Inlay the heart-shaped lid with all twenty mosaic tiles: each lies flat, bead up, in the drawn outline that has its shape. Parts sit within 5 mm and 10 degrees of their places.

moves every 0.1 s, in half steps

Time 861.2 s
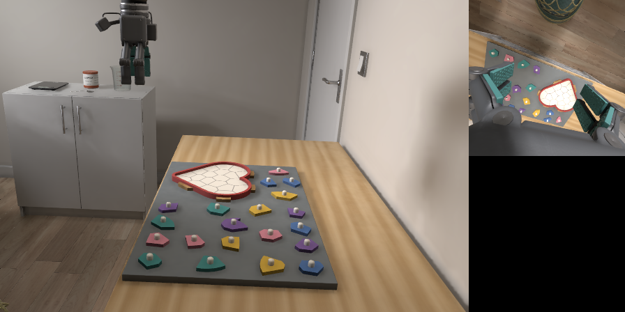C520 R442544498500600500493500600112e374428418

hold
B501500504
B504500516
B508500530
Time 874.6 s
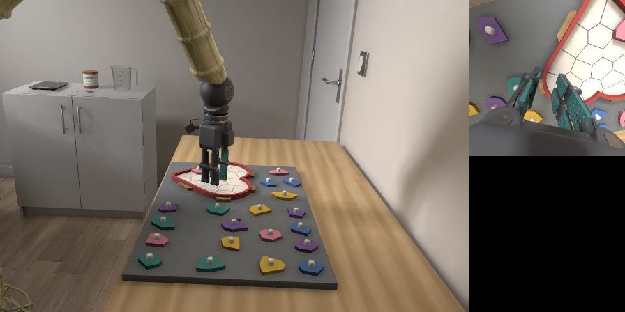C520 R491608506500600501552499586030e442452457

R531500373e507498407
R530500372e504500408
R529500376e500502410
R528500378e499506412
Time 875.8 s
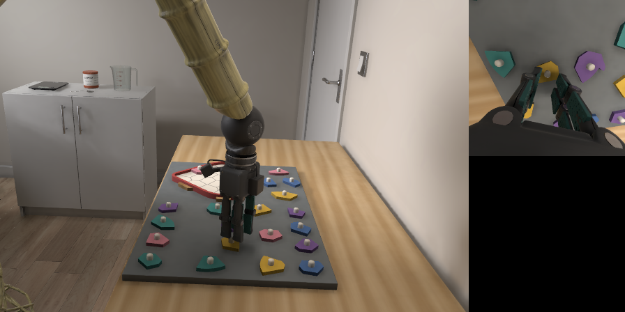C520 R505614448500600501551499586030e444457414

hold
R500500500
R499500502
hold
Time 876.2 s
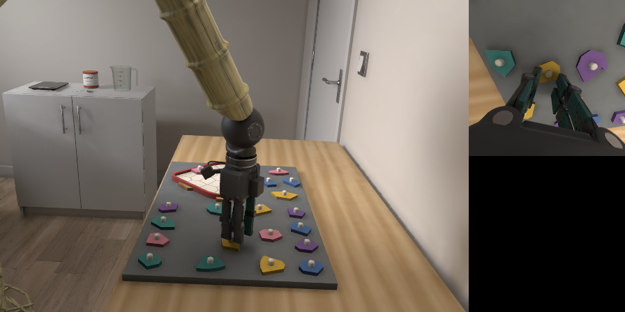C520 R505614447500600500551500586030e444458414

R499500502
R498508499
R498516499
R498518499
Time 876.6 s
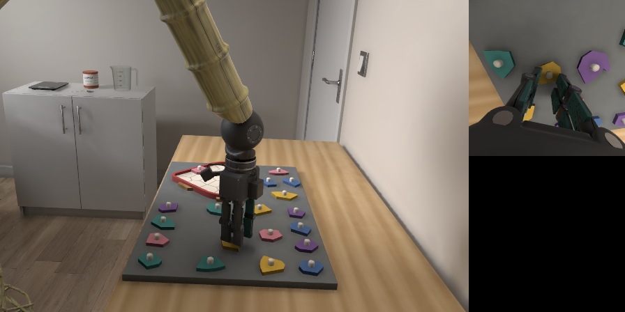C520 R505616447500600500551500586030e445459415

R500514500500500500492
R500506500
hold
hold
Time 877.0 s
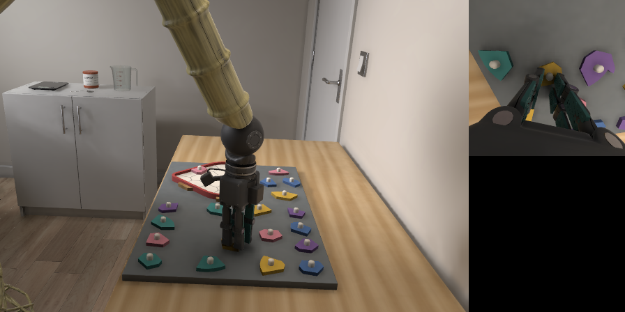C520 R505618447500600500551500586022e446460415

R499500502500500500478
hold
hold
hold
R500496500
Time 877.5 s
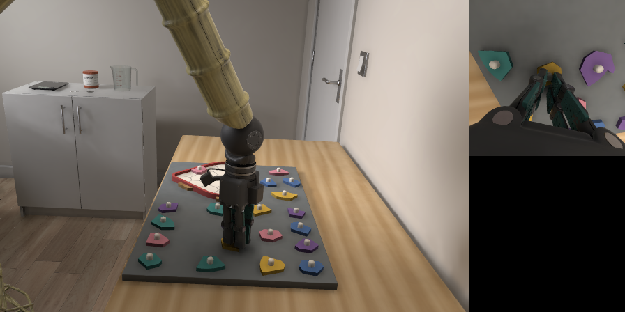C520 R505618447500600500551500586012e446460415

R500486500
R498474503
R496468514500494500500
R494470525500484500500
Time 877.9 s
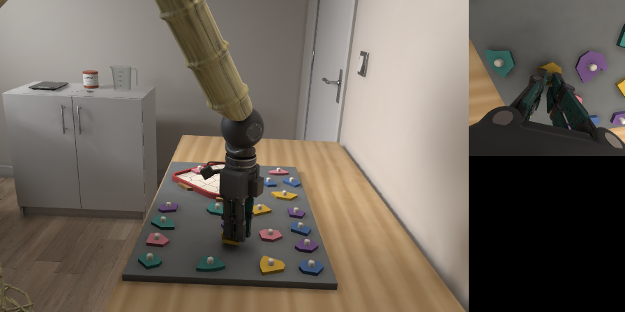C520 R504614448500600501549499587012e444457415

R490476548498470499500e494492506
R489480573500458500500
R485482597499446502500
R481486611500438500500
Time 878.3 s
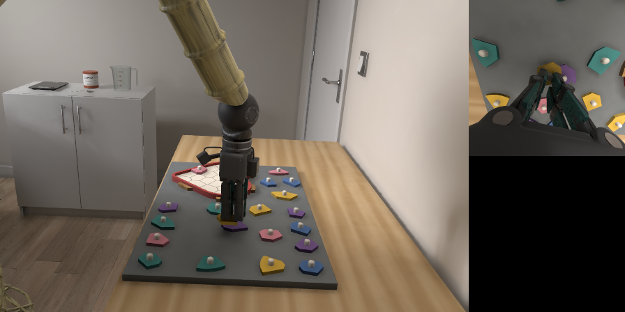C520 R502609464500600500520500598012e444456418

R479492622500432500500e518514538
R478496624502430501500e525522535
R481498623502428501500e526524541
R480498627503428499500e528528546
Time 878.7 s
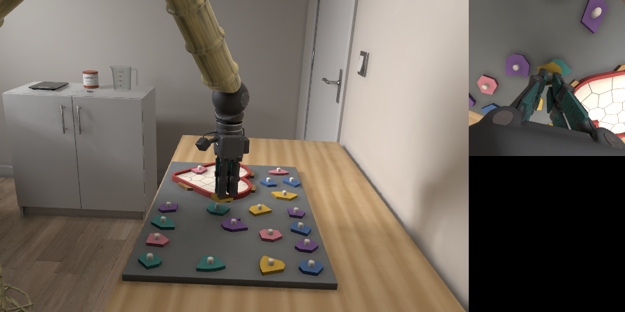C520 R498608491500600499467501594012e449460429

R479498629503428499500e528532549
R479498629503428499500e528534556
R480502625502430501500e527536558
R480502625502428501500e525540561
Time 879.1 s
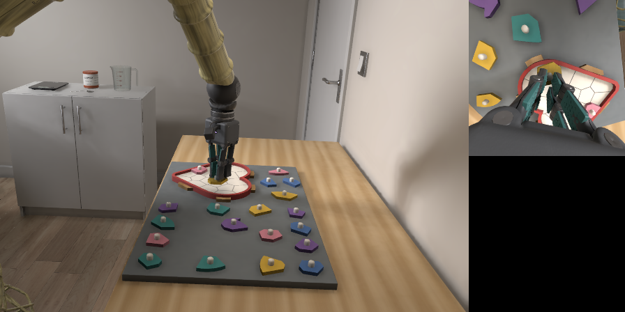C520 R494608519500600499422500563012e455467442

R481502623503430499500e524542563
R480502620503432499500e520540565
R480502609501438498500e517538563
R484504596501444498500
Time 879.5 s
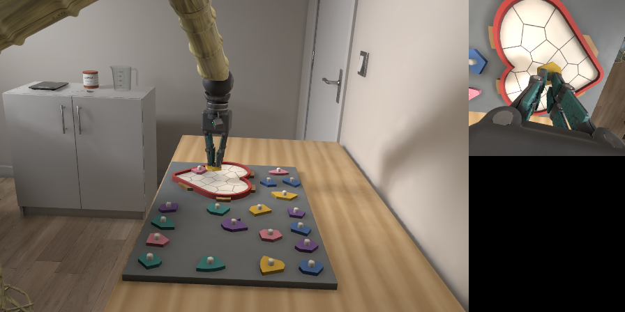C520 R489608546500600499401500515012e459476457

R488508578502454501500
R490512565502464501500
R491514547503474499500
R494514532501482498500
